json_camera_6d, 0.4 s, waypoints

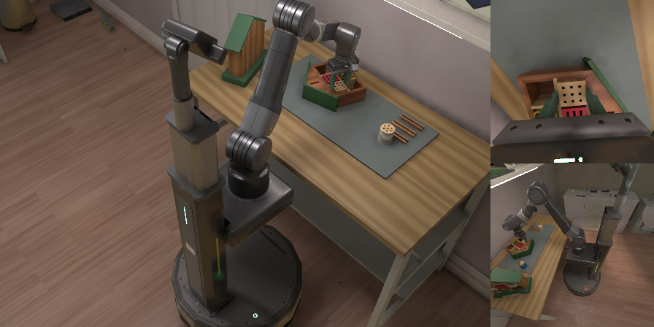R 362 -305 1998, -2 66 75, -93 26 -25, 50. Base. Camera 1387, 0 -66 -75
{"arm": {"position": [0.362, -0.305, 1.998], "rotation": [0.366, 0.702, -0.611, -0.931, 0.265, -0.253], "gripper": 0.050}, "base": [0.000, 0.000, 0.000]}

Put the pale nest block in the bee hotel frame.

{"arm": {"position": [0.362, -0.302, 2.001], "rotation": [0.366, 0.702, -0.611, -0.931, 0.265, -0.252], "gripper": 0.060}, "base": [0.000, 0.000, 0.000]}
